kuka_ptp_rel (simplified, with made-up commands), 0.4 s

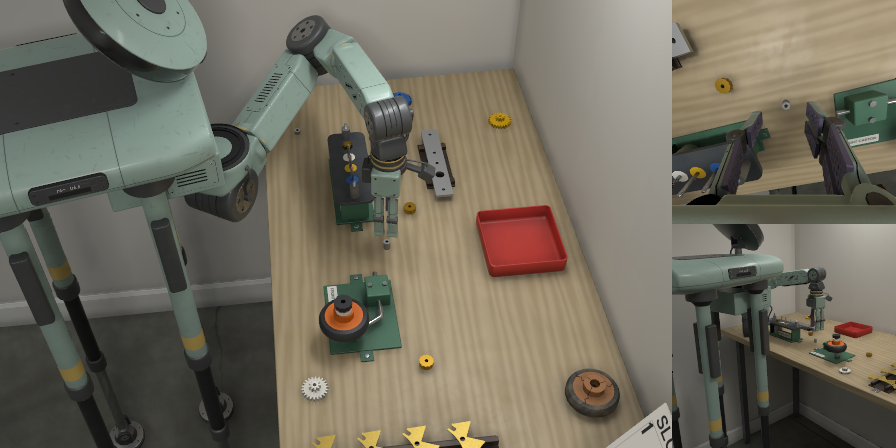R joints -46 106 63 129 61 100 -62, 521 -127 88, 1 1 -100, -46 -89 -1, 55. Torso joints 544. Base. Camera 122 -1267 1337, 17 67 -72, 96 -29 -4

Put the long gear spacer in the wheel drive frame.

PTP_REL {A1 -0.26, A2 -2.64, A3 4.25, A4 3.28, A5 4.07, A6 -2.78, A7 1.36}
GRIP(27.7)
